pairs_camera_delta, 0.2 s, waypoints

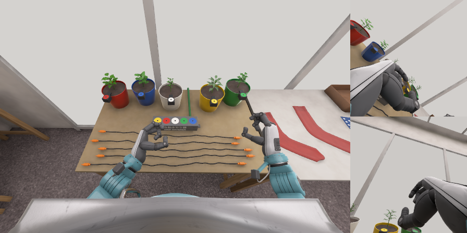R 275 21 508, -40 -47 79, 28 -88 -38, 19, tips 17 22 107, 17 69 108, 6 44 74. L -29 54 469, 94 -33 7, 29 72 -63, 19, tips 17 -22 107, 17 -69 108, 6 -43 74. Base. Head 0 54. Camera 708, 0 -59 -81

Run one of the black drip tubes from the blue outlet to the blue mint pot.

R: position x=-2 y=-1 z=+0 rotation rx=+0.0 ry=+0.9 rz=-0.6 grip=-4 thumb thumb_x=+0 thumb_y=+0 thumb_z=-1 index index_x=+0 index_y=-3 index_z=-1 middle middle_x=+0 middle_y=+0 middle_z=+0 | L: position x=+0 y=+0 z=+0 rotation rx=+0.1 ry=+0.0 rz=+0.0 grip=-4 thumb thumb_x=+0 thumb_y=+0 thumb_z=-1 index index_x=+1 index_y=+3 index_z=-1 middle middle_x=+0 middle_y=+0 middle_z=+0 | base forward=+0 left=+0 turn_left=+0.0
